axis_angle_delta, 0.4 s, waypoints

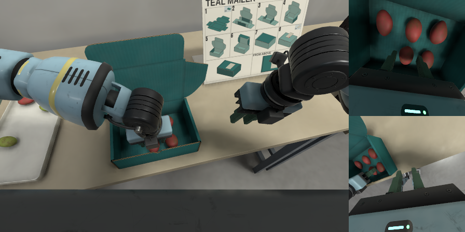R 407 -170 939, 15 18 -97, 1 -98 -18, 26. L 398 68 820, 13 4 -99, 22 -97 -1, 52. Base. Camera 183 0 1298, 54 0 -84, 0 -100 0

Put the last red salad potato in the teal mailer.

right position: 0.0 0.1 -0.1
left position: 0.2 2.7 7.3; rotation: -0.58 -0.82 0.06 0.1
base: 0.0 0.0 0.0
